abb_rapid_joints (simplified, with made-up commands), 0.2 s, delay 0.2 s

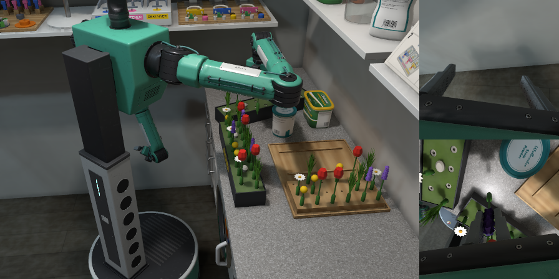R joints 73 75 -70 124 89 -96 46, 451 -375 1153, -1 0 -100, 3 -100 0, 17. L joints 33 4 -137 46 -140 90 -50, 330 286 586, 24 86 -44, 59 -49 -64, 110. Torso joints 798. Base. Camera -894 -1175 1939, 65 52 -56, 62 -79 -2
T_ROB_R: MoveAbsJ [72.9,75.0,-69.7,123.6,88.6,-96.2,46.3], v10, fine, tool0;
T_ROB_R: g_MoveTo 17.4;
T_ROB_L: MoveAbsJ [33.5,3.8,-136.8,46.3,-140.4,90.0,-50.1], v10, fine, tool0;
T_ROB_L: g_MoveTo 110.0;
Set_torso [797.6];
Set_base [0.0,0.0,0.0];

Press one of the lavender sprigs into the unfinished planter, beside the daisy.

T_ROB_R: MoveAbsJ [75.1,59.4,-69.5,116.5,86.8,-100.4,53.3], v400, fine, tool0;
T_ROB_R: g_MoveTo 0.0;
T_ROB_L: MoveAbsJ [33.5,3.8,-136.8,46.3,-140.4,90.1,-50.1], v10, fine, tool0;
